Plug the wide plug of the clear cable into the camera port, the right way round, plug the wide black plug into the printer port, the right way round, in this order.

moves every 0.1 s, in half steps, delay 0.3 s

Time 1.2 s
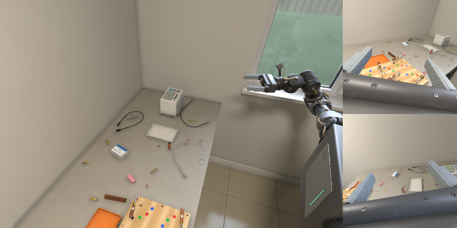C537 R596614467401507514514500599110e708647477 L509660288443507582582511556110e594692211

hold
B504500500
B514500500
B527500500
B539500500
B550500500
B559500500
B563500500
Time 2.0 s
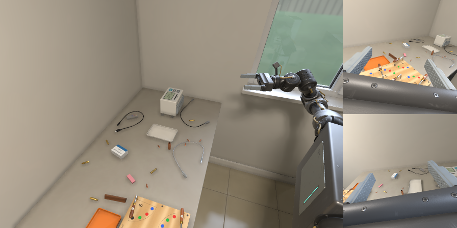C537 R590613470401507514514499599110e703647480 L504660292443507582582511556110e589692213

B564500500
B563500500
B557500500
B548500500
B537500500
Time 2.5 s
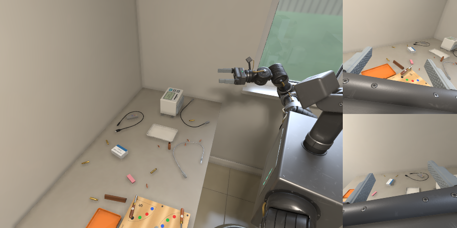C537 R562614487401507514514500599110e677647495 L476660308443507582582511556110e563692229

B525500500
B511500500
hold
hold
hold
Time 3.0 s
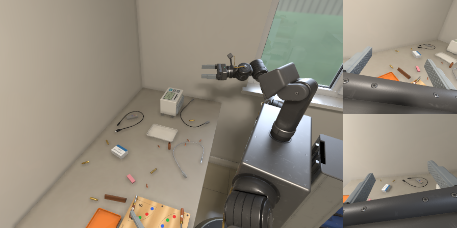C537 R544614498401507514514500599110e657647507 L458661319443507582582510556110e543692240

hold
hold
hold
hold
R502512509501500496500 L506514516498502493460
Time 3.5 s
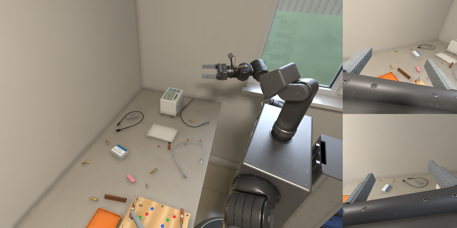C537 R544614497401507514514500599110e657647508 L458660318443507582582511556110e543692241

R499530523502500492500 L509532538494504484460
R497550539503500489500 L514552565493508475460
R498562549502498486500 L519566581491510468460
R498568554503498484500 L524572587488510465460
R498568554505500483500 L525572589488512465472
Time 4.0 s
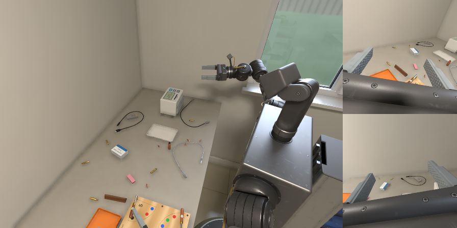C537 R545618500402510514514498599110e656650507 L460665324446513583584506554100e541692240

R499570552505500483500 L527568592485512466500
R499568552505500483500 L528562594483512468500
R499568552503500482500 L529552597478512470500
R501566552503500484500 L529546597475512474500e364474570
R502560549502500486500 L528534588475510480500
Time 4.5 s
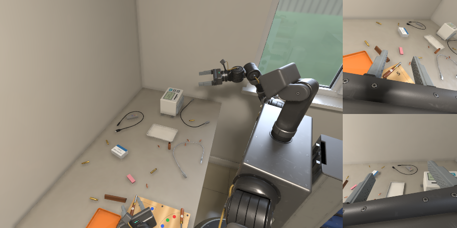C537 R544635514404524513512492599110e655660504 L466682347462536585588485546051e524689243

R501556544502502486500 L529526584474510484500
R502554542500502485500 L528520581472510488500
R504556543498504487500 L530516582472510489500e390458636
R506558543498506487500 L533516583470512489500e396428630
R507562546496506484500 L544520582469512491500e403402627
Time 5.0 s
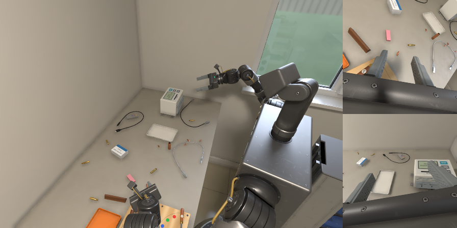C537 R544652526408536514511488599110e656662503 L474693371479560577588478542051e492683263

R508564548496508484500 L558528578469510493500e420394635
R510564549494510486500 L574534566470506495500e440402643
R512566550492510485500 L584538554471504498500e463408652
R512568552491512483500 L592542540475502501500e482418656
R512568552491514483500 L598544529478502504500e502420661
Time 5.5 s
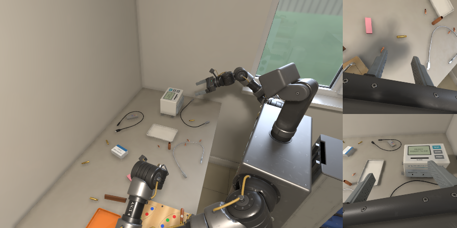C537 R546668538414549517514490598110e655661504 L485699392490579560590481540051e467665297

R512568550490514484500 L600546522480502504500e526428669
R515568548490514484500 L601544518482500505500e549430676
R514564544490512484500 L593540516482498505500e566430668
R511556539491510487500 L583536515484500506500e578434649
R509544532493510489500 L566528511486500504500e576444615
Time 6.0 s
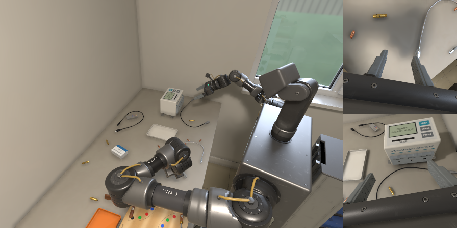C537 R549686552424562521524496597110e651660506 L510710401489589543591492541051e464643339

R506532523496508493500 L548520508491500502500e559462576
R503518511 L527512502e533476541
L509504498498500499500e512490514
R500496500501500498500 L501498498e501496502
Le499504498
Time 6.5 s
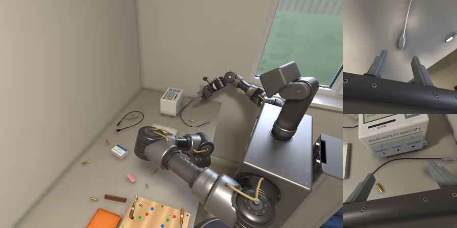C537 R551698560432570522532500595110e645661507 L527718405485593533591500542051e483628373

hold
hold
hold
hold
R492510500502500507500 L496508505500498500478e501498502
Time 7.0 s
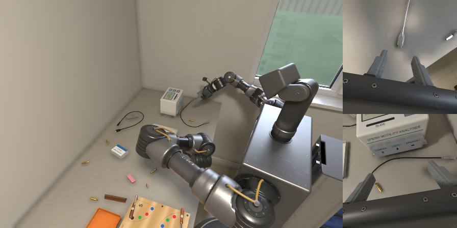C537 R551698561433571523532500595110e644662508 L528718404485593533591500542051e484628375

R483526501504500514500 L494518513e501502504
R474544505506500521500 L491528522500496500500e503508505
R467552507507500525500 L488536526e498520499
R467552507509500526500 L489538524500498500500e497528497
R471546506510500524500 L491538516500498500500e497536495
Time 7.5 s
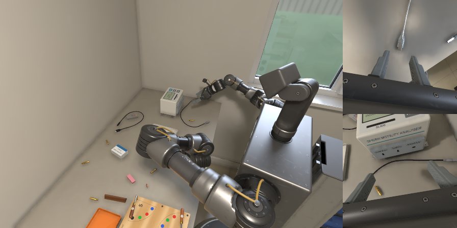C537 R549702561429566524531500595110e645664506 L527720406484593532590500543035e484628375

R479538502507502519500 L496532507e499528498
R483526501504502514500 L497524503e497520497
R491514502 L499512502
R498504501501500502500
hold
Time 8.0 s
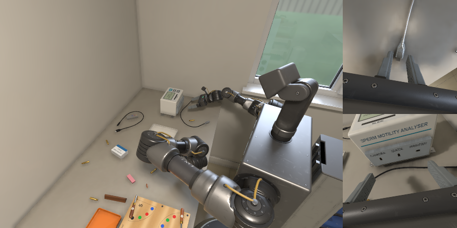C537 R542714562417549528532500595110e643679499 L525729411484593532589501545029e484634375

hold
R501500498
hold
L500500500
L500504500
L500508500
L500510500
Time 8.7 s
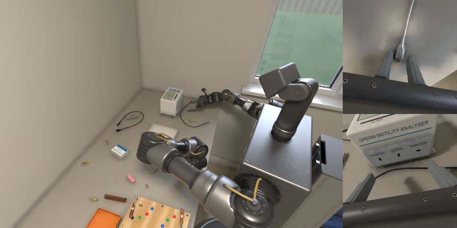C537 R541715563416547528532500595110e642681498 L525731411484593532589500545029e484636375

L500510500
L500510500
L500510500
L500500500
hold
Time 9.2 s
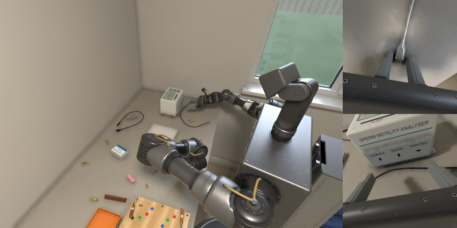C537 R541715563417547528532500595110e642681498 L525733411484593532589500545029e484638374

L500500500
hold
hold
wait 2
L500498500500500500472
hold
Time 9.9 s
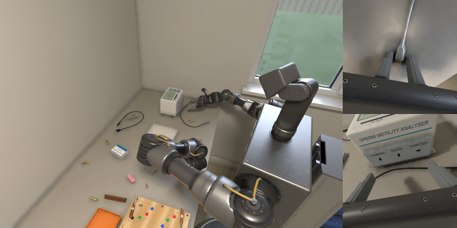C537 R541715563416547528532500595110e642681498 L525733411484593532589500545029e484638374

hold
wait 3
R505478497500500500460 L501480498
R509452497500500500460 L502454501498500499500
R515420492502498501460 L506426508493500496500
R517402484502494501460 L510408516488498492500
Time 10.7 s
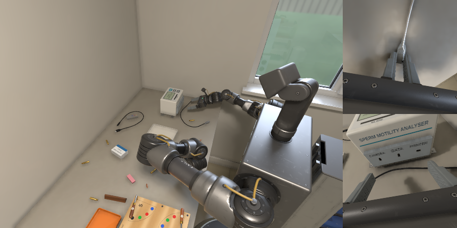C537 R541715562417547528532500595110e643680498 L525732411484593532589500545015e484637374

R516392474506486500460e535450517 L510400524484498491500
R512396460510478501460 L510402530484496491500e521396506
R509402448514472502463 L500406542487494494500e531392507
R509410442518468503500 L492412554492494498500e527410502
R508418440518466503500 L480420565500494500500
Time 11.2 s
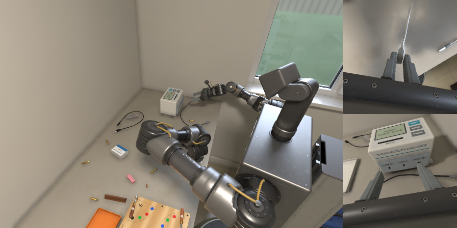C537 R545695559415547526528498596063e650671501 L526714414488596525589500546015e485621375

R506420439518464503500 L472424573504494501500
R506422439518464501500 L465432575507492504500
R506424439518464501500 L462436576508492507500
R508424440518464503500 L462436578510492507500
R508424440518464503500 L466432579512494508500
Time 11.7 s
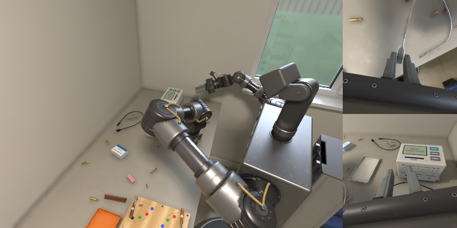C537 R547672545410542508501484599026e657659504 L523691429489598519586500550015e492600376

R508424438518466503500 L481426571513498506500
R509422436520466504500 L498416562511504505500
R512422433520466504500 L524412547507512504500
R514422433522466504500 L546412528505518504500
R517422430523468507500 L561416512504524501500
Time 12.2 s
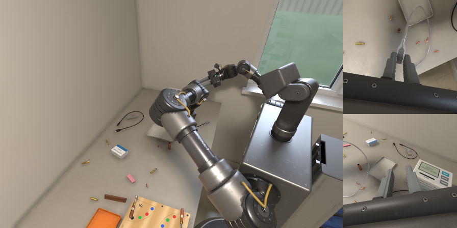C537 R549652529410541487472467590026e660647506 L515674449483595526584500555015e500592379

R516422425523470507500 L571420499502526501500
R517422424525472507500 L574424491501528498500e534448483
R519420422527472508500 L572422490501526496500
R522422421526472510500 L568418489502524492500
R522422421526474510500 L564414488504522487500
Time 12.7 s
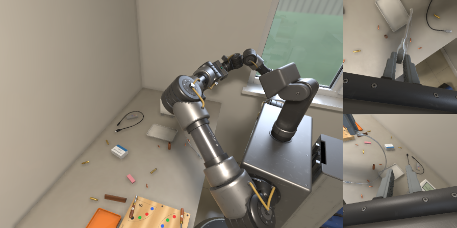C537 R552632511414542470451449571026e661635507 L527652456485593533592500540015e510579378

R520422420526474510500 L556406488506518481500
R520424420526474510500 L546404485507514477500
R520424420526474510500 L539402482507512471500
R520422420528474511500 L534400483508510467500
R520422420528474511500 L528400483507508464500
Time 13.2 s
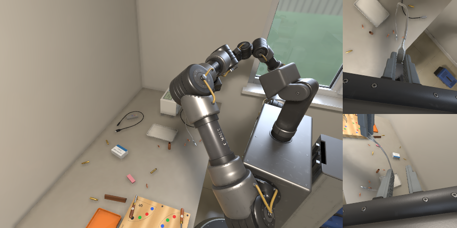C537 R558612491419544461442431543026e664621506 L545629453501593537598491520015e515568372

R519424422526474510500 L526402483507506464500
R519430429524476509500 L524408484508506467500
R517436436520480508500 L521418485507506469500
R514450448517484507500 L516436488505504476500
R508464465511488503500 L513454491503502482500
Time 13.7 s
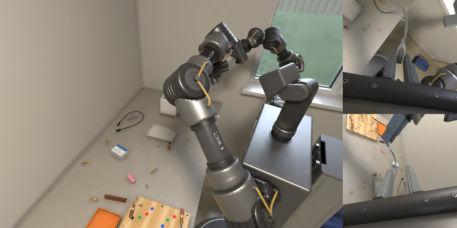C537 R563592470425548455442419510026e667602500 L553604449530586541592463511015e510563363

R505482483506492502500 L507474498
hold
R502500501
hold
hold
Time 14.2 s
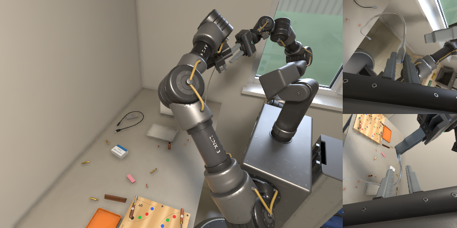C537 R566581458429552453446417491026e668591494 L557588446547577544584446506015e507563360

hold
hold
hold
hold
hold
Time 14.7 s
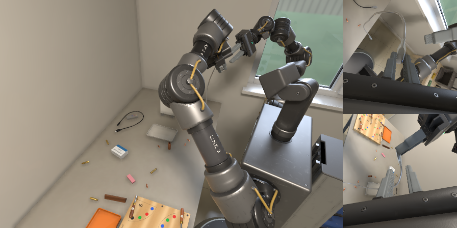C537 R566581459429551452446416491026e668591495 L557588446546577544584446506015e507563360

hold
hold
hold
hold
hold
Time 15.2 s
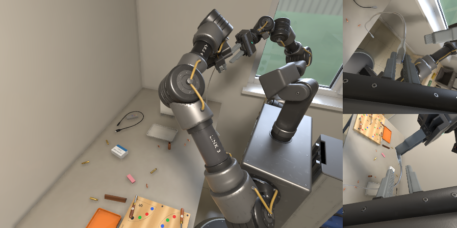C537 R566581459429551452446416491026e668591495 L557588446546577544584446506015e507563360

hold
hold
hold
hold
hold
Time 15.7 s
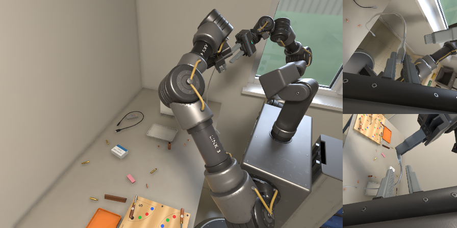C537 R566581459429551452446416491026e668591495 L557588446546577544584446506015e507563360

hold
hold
hold
hold
hold
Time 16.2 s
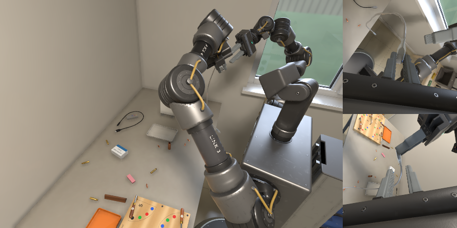C537 R566581459429551452446416491026e668591495 L557588446546577544584446506015e507563360

hold
hold
hold
hold
hold
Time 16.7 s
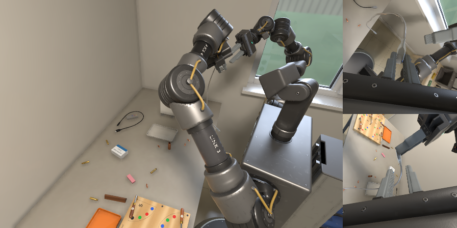C537 R566581459429551452446416491026e668591495 L557588446546577544584446506015e507563360

hold
hold
hold
hold
hold
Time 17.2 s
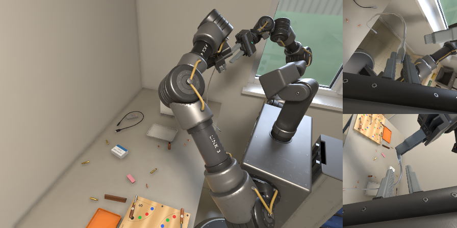C537 R566581459429551452446416491026e668591495 L557588446546577544584446506015e507563360

hold
hold
hold
hold
hold
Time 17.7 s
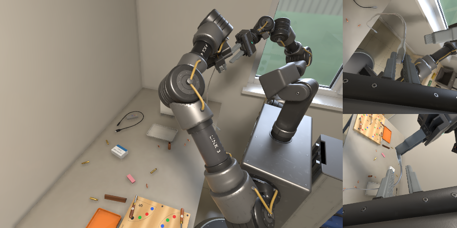C537 R566581459429551452446416491026e668591495 L557588446546577544584446506015e507563360

hold
hold
hold
hold
hold
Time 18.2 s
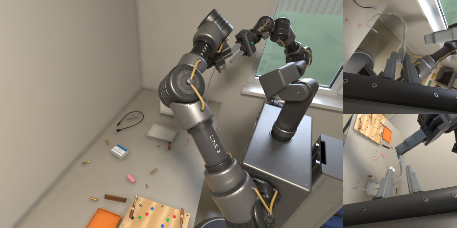C537 R566581459429551452446416491026e668591495 L557588446546577544584446506015e507563360

hold
hold
hold
hold
hold
